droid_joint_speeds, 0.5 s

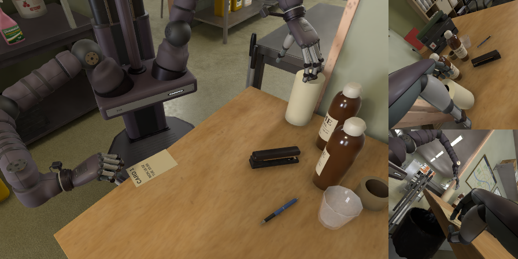R joints 77 82 86 95 -16 70 -87, 518 -214 7, 2 75 -66, 2 66 75, 2, tips 9 23 131, 18 46 123, 7 35 79, -9 32 70, -22 32 63. L joints 8 0 -2 109 -19 32 -4, 547 398 212, 0 0 -100, -100 0 0, 114, tips 15 24 137, 21 -109 141, 4 -109 140, -13 -110 136, -28 -111 118. Torso joints 380. Camera 1076 -193 648, -66 29 -69, 43 90 -5

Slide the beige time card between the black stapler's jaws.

[-0.04, 0.01, -0.02, 0.01, -0.01, -0.06, 0.00, 0.90, -0.001, -0.019, 0.008, 0.000, 0.000, 0.000, 0.000, 0.000, 0.000, 0.000, 0.000, 0.000, 0.000, 0.000, 0.000, 0.00, 0.00, 0.00, 0.00, 0.00, 0.00, 0.00, 0.00, 0.000, 0.000, 0.000, 0.000, 0.000, 0.000, 0.000, 0.000, 0.000, 0.000, 0.000, 0.000, 0.000, 0.000, 0.000, 0.000]
